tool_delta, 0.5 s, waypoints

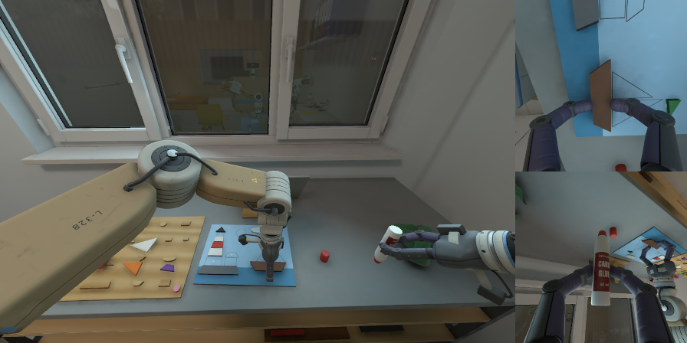R 311 354 255, -34 72 61, -88 -1 -48, 19, tips 0 -18 146, 0 18 146. L 33 534 300, -1 100 0, 3 0 100, 22, tips 0 20 130, 0 -19 130. Base. Head 14 31. Camera 547, 0 52 85, 100 0 0

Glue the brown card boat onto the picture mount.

R500500500500500500485t500521491i500468483 L500500505500500500504t500503500i500497500 B500500500
